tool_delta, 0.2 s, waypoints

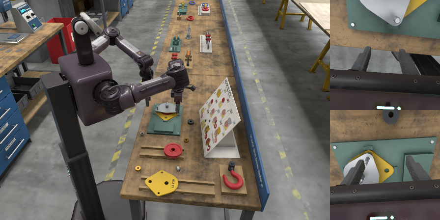R 72 949 1303, 0 100 1, -8 1 -100, 83. L -117 969 1388, 0 100 0, -9 0 -100, 55. Base. Camera 1920, -1 60 80, 100 1 0

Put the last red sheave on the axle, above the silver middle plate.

R496555503500500499527 L469494506500500500500 B500500500
